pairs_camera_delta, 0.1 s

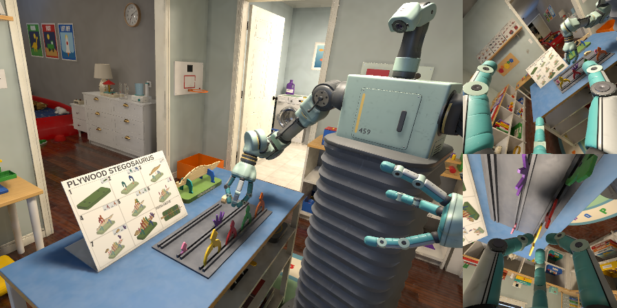R 11 175 989, -32 95 -3, 79 26 -56, 24, tips 0 -20 146, 17 10 147, -17 10 146. L 298 92 531, -76 -20 62, 64 -4 77, 142, tips 0 82 147, 71 -41 147, -71 -41 147. Base. Camera 652, 7 -94 -32

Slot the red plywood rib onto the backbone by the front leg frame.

R: position x=+9 y=+25 z=-3 rotation rx=+0.5 ry=-5.6 rz=-2.0 thumb thumb_x=+0 thumb_y=+0 thumb_z=+0 index index_x=+0 index_y=+0 index_z=+0 middle middle_x=+0 middle_y=+0 middle_z=+0 | L: position x=+0 y=+0 z=+0 rotation rx=-0.1 ry=+0.0 rz=+0.0
